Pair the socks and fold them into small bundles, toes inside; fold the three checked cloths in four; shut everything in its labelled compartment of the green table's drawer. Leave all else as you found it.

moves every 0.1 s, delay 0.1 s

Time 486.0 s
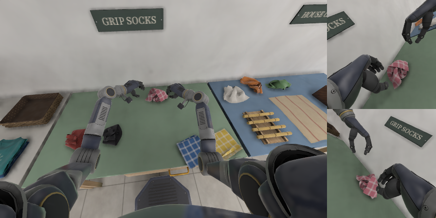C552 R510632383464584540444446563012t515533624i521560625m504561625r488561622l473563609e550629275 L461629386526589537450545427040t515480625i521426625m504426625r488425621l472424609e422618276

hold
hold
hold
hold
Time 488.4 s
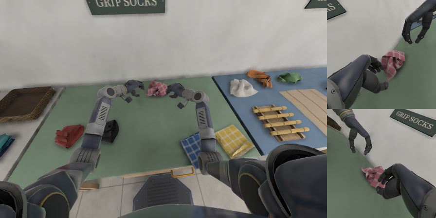C552 R510631384464584541444445563012t515533624i521560625m504561625r488561622l473563609e550629276 L461628387526589537450545427040t515480625i521426625m504426625r488425621l472424609e421618277

hold
hold
R496502505
R492503511501501501500
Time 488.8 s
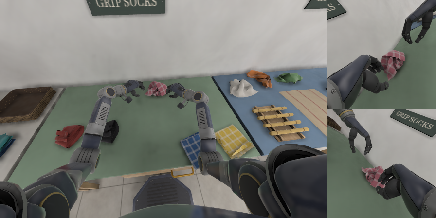C552 R510631384464584541444446563012t515533624i521560625m504561625r488561622l473563609e550629276 L461629387526589537449545427040t515480625i521426625m504426625r488425621l472424609e421618277

R488504516
R485504519502502501500
R485505520502502501500
R487506519502502501500
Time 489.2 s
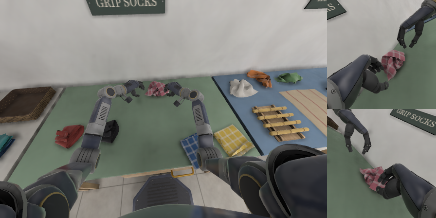C552 R505633391463583542446444563012t515533624i521560625m504561625r488561622l473563609e548627281 L461629387526589537449545427040t515480625i521426625m504426625r488425621l472424609e421618277

R490505517502503501500
R492506515502503502500
R494505513502502502500
R496506512502502501500
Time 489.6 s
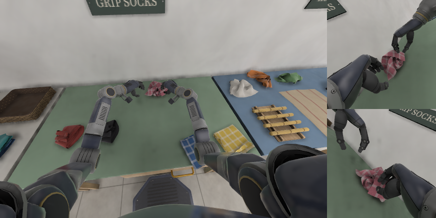C552 R500636399463581546449441563012t515533624i521560625m504561625r488561622l473563609e546624286 L461629387526589537449545427040t515480625i521426625m504426625r488425621l472424609e421618277

R496506511502503501500
R497506509501503501500
R498505506501502501500
R499506503501502501500
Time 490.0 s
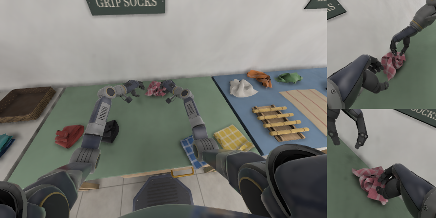C552 R498639405464580549452439564012t515533624i521560625m504561625r488561622l473563609e545623289 L461629387526589537449545427040t515480625i521426625m504426625r488425621l472424609e421618277

R501507499
R502507496
R502507495
R501506495
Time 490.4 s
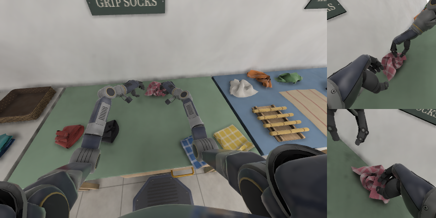C552 R498642405464579550454439564012t515533624i521560625m504561625r488561622l473563609e545623289 L461629387526589537449545427040t515480625i521426625m504426625r488425621l472424609e421618277

R501506495
R502506496
R502507496
R501506496
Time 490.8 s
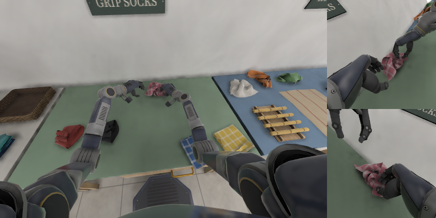C552 R499645404464579550454438564012t515533624i521560625m504561625r488561622l473563609e545624287 L461629387526589537449545427040t515480625i521426625m504426625r488425621l472424609e421618277

R501505496
R501504497t500499501
hold
Rt500499500i500498499m500498499r500494500l500494500
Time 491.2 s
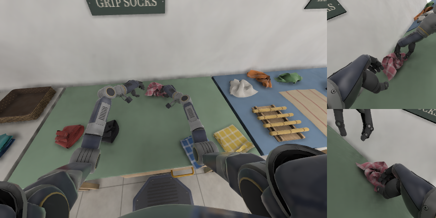C552 R499647403464579550454438564010t515536623i521560625m504561626r488561622l473563609e545625286 L461629387526589537449545427040t515480625i521426625m504426625r488425621l472424609e421618277

Rt500503499i500496499m500497499l500493500
Rt500501499
hold
hold
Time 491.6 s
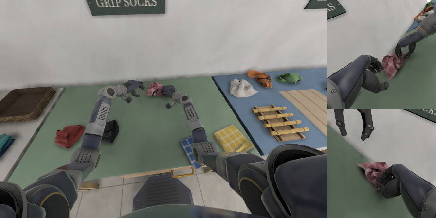C552 R499648403464579550454438564005t515539623i521557624m504559625r488555622l473557609e545625286 L461629387526589537449545427040t515480625i521426625m504426625r488425621l472424609e421618277

Rt500498501i500501500
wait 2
R500500498498500498500t500497501r500499500
R499500497495500496500i500501501
R499500495492500494500t500496501
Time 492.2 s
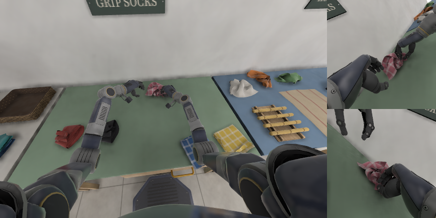C552 R499648402465581548453441565004t515539623i521558624m504559625r488555622l473556609e545625286 L461629387526589537449545427040t515480625i521426625m504426625r488425621l472424609e421618277

R500500492490500493500
R501501488492500494500l500499500
R502501483494500496500t500495502
R502501478496500497500
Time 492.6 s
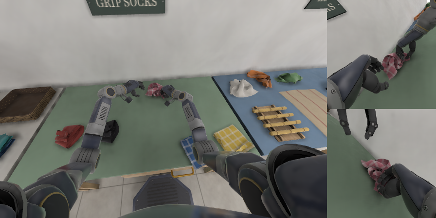C552 R500648398473588538449453572004t515539622i521559625m504559625r488554622l473556609e545624287 L461629387526589537449545427040t515480625i521426625m504426625r488425621l472424609e421618277

R502501475497500498500
R502501474498500499500r500499500
R503501474t500493502i500502500m500502501r500507500l500507500
R503501474499501500500t500492502l500506500
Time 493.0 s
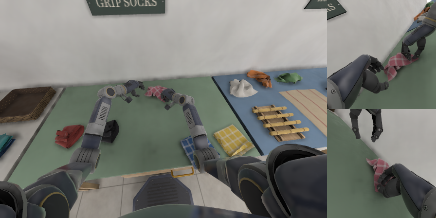C552 R501648388475590535448457574004t515539623i521559625m504558625r488554622l473556609e546628279 L461629387526589537449545427040t515480625i521426625m504426625r488425621l472424609e421618278

R504502473t500491502i500501500l500506500
R504502472500501500500t500490502
R504502473500501500500t500490502
R503502477t500489503
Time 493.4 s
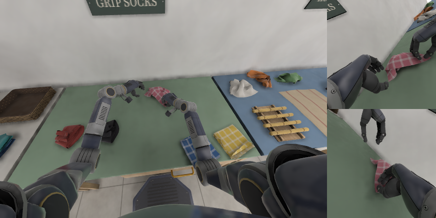C552 R502648377476590536449457575008t515538623i521560625m504560626r488561622l473563609e547632269 L461629387526589537449545427040t515480625i521426625m504426625r488425621l472424609e421618278

R502503483t500489503
R501503490499500500500
Rt501489502
Rt501488502
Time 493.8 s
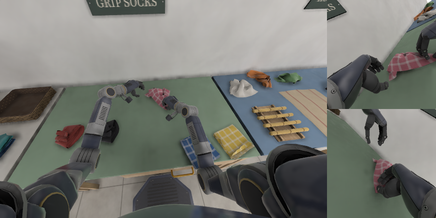C552 R503647371476590536450457575009t514536624i521560625m504560626r488561622l473563609e548633263 L461629387526589537449545427040t515480625i521426625m504426625r488425621l472424609e421618278

Rt501487502
R500503498500500500500
R499504498t501487503 L499499499 B500500499
R496504498500499500500t501487503 L496499498500499500500 B500500497
R493504499 L492500497 B500499494
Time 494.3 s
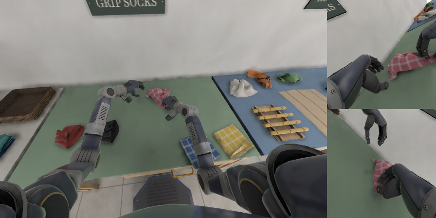C552 R503647371476590536450457575010t515535624i521560625m504560626r488561622l473563609e548633262 L460629387526589537450545427040t515480625i521426625m504426625r488425621l472424609e421618278

R490505499499498500500 L489500496500498500500 B500499491
R487505498499497500500t501487502 L487499496500498500500 B500499488
R483505497499496500500 L484499495500497500500 B500498485
R481505497500496499500 L480500494500496500500 B500498483
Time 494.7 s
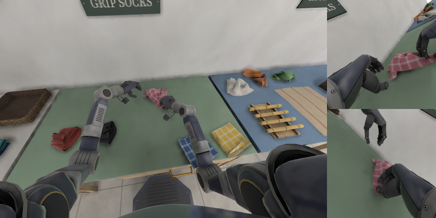C552 R498647371475590535448457574011t515534624i521560625m504560626r488561622l473563609e547633264 L455629386525589538452546425040t515480625i521426625m504426625r488425621l472424609e420619275

R480505497500496500500 L479500493500496500500 B500498482
R478505497500496500500 L477499492500496500500 B500498480
R476505496499495500500t500486502 L475499491500496501500 B500498478
R476505496499495500500 L475499490500496501500 B500498478
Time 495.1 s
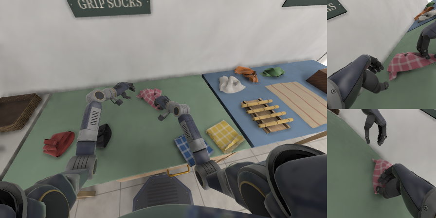C552 R489647371474590534444457571011t516534624i521560625m504560626r488561622l473563609e546632267 L445629383522589540457546422040t515480625i521426625m504426625r488425621l472424609e419621271

R476505496500495500500 L475499490500496500500 B500497478
R476505495500495500500 L475500489500496500500 B500497478
R477505495499495500500 L477500489500496500500 B500498478
R478505495499496500500t498486503 L478499490500496500500 B500498479
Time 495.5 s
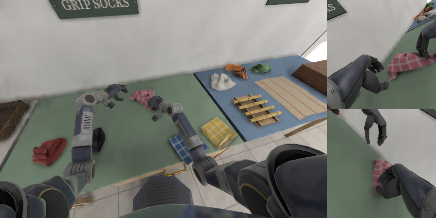C552 R478647370471590532439457567012t517533624i521560625m504560626r488561622l473563609e544631271 L433629379519589541462546420040t515480625i521426625m504426625r488425621l472424609e418623266

R479505494500496500500 L479499490500496500500 B500498481
R482505494500496499500 L481500491499497500500 B500498483
R485506495500496499500t497487502 L484500492499497500500 B500498484
R488506496 L487499493 B500499487
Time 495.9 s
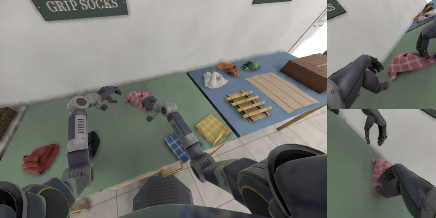C552 R469647368470590530435457563012t516533625i521560625m504560626r488561622l473563609e542630274 L424629375518589542466545418040t515480625i521426625m504426625r488425621l472424609e418624263

R491506496500498500500 L491499494500498500500 B500499490
R493506497t496487501 L493500496 B500499493
R497506498 L496500497 B500499495
R500506499499499500500
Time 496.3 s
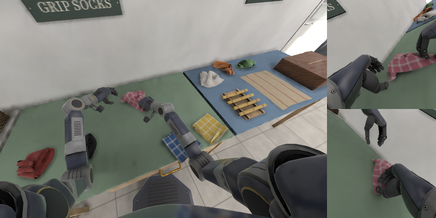C552 R465647367469590529434457562012t516533624i521560625m504560626r488561622l473563609e541629275 L420629373517589542468545417040t515480625i521426625m504426625r488425621l472424609e418625262

Rt496487502
hold
R502505499500500499500
hold
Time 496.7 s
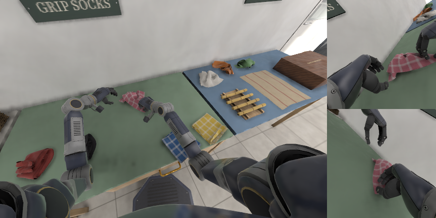C552 R464647367468590529434457561012t515533624i521560625m504560626r488561622l473563609e541629275 L420629373517589542468545417040t515480625i521426625m504426625r488425621l472424609e418625262

hold
R501500500500500500500 L501499502499497500500t500498500i500501500m500501500r500504500l500503500
L500499505497493500500t500492499i500503500m500502500
L499499507496490500500t500497500m500504500r500502500
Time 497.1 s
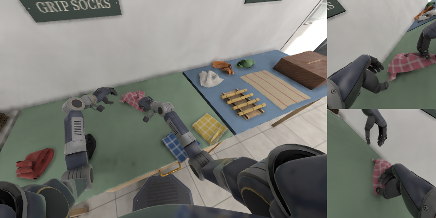C552 R464646367469591529434458562015t514530625i521560625m504560626r488561622l473563609e541629275 L420629373515590541471544415038t515479625i521426625m504426625r488427621l472425609e418625262

Rt498492501 L499499508496487500500t500493499i500503500m500502500r500501500
L500500509495486500500t501486497i500507499m500504499
Rt499494501 L499500509495485500500t500501500i500501500m500501500
L499500509495485500500
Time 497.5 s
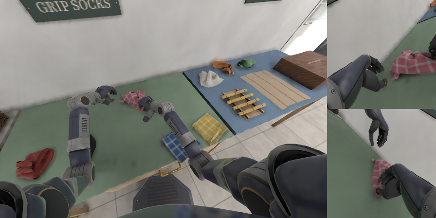C552 R464646367469591529434457562016t513529625i521560625m504560626r488561622l473563609e541629275 L419629377508593537488538408022t516468623i521432625m504430625r488429621l472427609e419624265

R501502499t500495501 L499500509495485500500
Rt500496501 L499501509495485500500
L500501509495485500500
Rt500497500 L500501509495485500500t500501500
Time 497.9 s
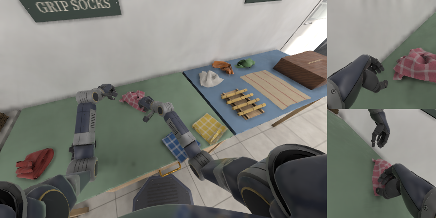C552 R464646367469591529434458562015t514530625i521560625m504560626r488561622l473563609e541629275 L417630381501595530510530405031t515476624i521430625m504430625r488429621l472427609e421623269

L500502508494485500500
Rt501498500 L499501508494485500500
L499502508495485500500
Rt501499501 L500502507495485500500
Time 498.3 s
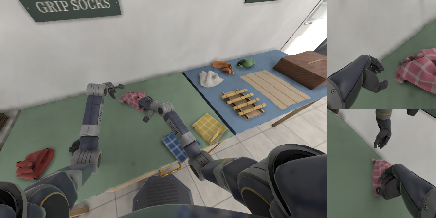C552 R464647367469591529434458562014t514531625i521560625m504560626r488561622l473563609e541629275 L416631385495598521532522408032t515477624i521430625m504430625r488429621l472427609e423619277

L501502507495486499500
Rt501499500 L500502507496486499500
Rt501499500 L500504506496485498500
L500506506496485497500
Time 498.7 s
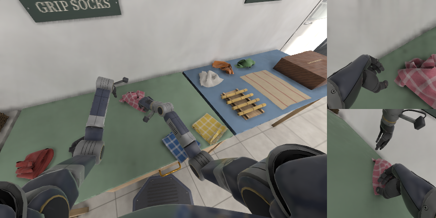C552 R464647367469591529434458562013t515532625i521560625m504560626r488561622l473563609e541629275 L416632388493599513552515416032t515477624i521430625m504430625r488429621l472427609e425614284

Rt501499500 L500507507496485497500
L501508507497485497500
L502509506497485497500
L502510505497485497500
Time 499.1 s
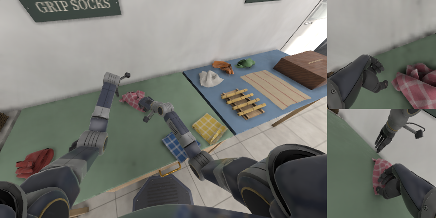C552 R464647367469591529433458562012t515533624i521560625m504560626r488561622l473563609e541629274 L416636391496600506571507430032t515477624i521430625m504430625r488429621l472427609e429609292

Rt501499501 L502510505497486497500
L502510503497488498500
L502510501498490498500
L503511499499494499500
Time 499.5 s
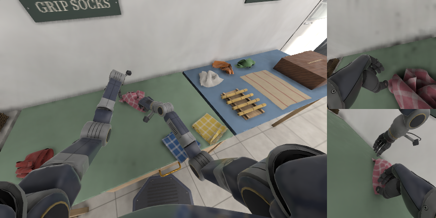C552 R464647367469591529434458562012t515533625i521560625m504560626r488561622l473563609e541629274 L417641392499600500584501445032t515477624i521430625m504430625r488429621l472427609e433602298

L503512498
L504511497
L504509497
L504507497
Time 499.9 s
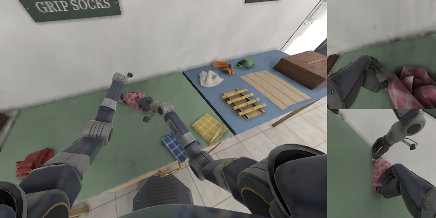C552 R464647367469591529434458561012t515533625i521560625m504560626r488561622l473563609e541629274 L418646392500600500586500448032t515477624i521430625m504430625r488429621l472427609e435601299

L504506497
L503504498
Rt500498500 L502503498
hold
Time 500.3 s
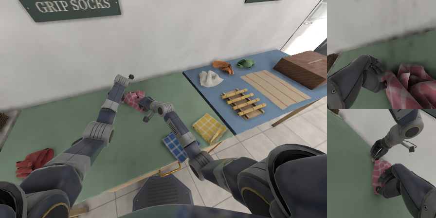C552 R464647367469591529434458561012t515533625i521560625m504560626r488561622l473563609e541629274 L420649391500600500585500448032t515476624i521430625m504430625r488429621l472427609e435603298

L501501498
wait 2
L501501498t500497500i500505500m500505500r500504500l500505500
L502501497
L503501497t500497500i500505500m500505500r500504500l500505500
Rt500499500 L503501497t500497500i500505500m500505500r500504500l500505500
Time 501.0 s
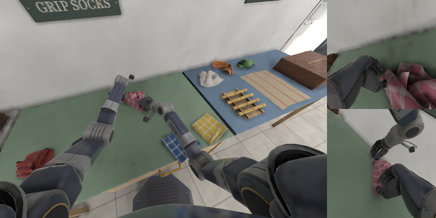C552 R464647367469591529434458561012t515533624i521560625m504560626r488561622l473563609e541629274 L420649391500600500585500448025t515474624i521434625m504433625r488432621l472430609e435603298

L503501497i500505500m500505500r500504500l500505500
L503501497t500498501i500505500m500505500r500504500l501505500
L503501497t500498501i500505500m500505500r500504500l501505500
L503501497t500498501i500505500m500505500r500504500l500505500
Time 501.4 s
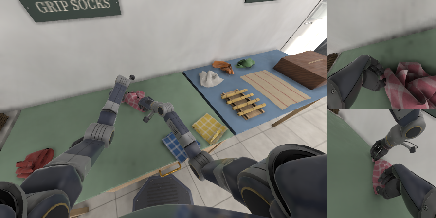C552 R464647367469591529434458561012t515533624i521560625m504560626r488561622l473563609e541629274 L421649390500600500585500448015t515469624i521439625m504439625r488437621l472436609e436604297

L503501497t500497501i500505500m500505500r500504500l500505500
L503502497t500497500i500506500m500506500r500504500l500505500
L503502497t500496500i500506500m500506500r500504500l500505500
L503502496t500495500i500507499m500506500r500505500l500505500
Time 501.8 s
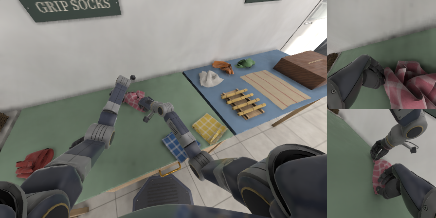C552 R464647367469591529434458561012t515533624i521560625m504560626r488561622l473563609e541629275 L422649390500600500585500448004t515464624i521445626m504446626r488442621l472443609e436604297

Li500508498m500506499r500505500l500505500
Rt500499501 Lt500495500m500505499r500505500l500505500
Lt500494500r500505500
Lt500493499r500505500
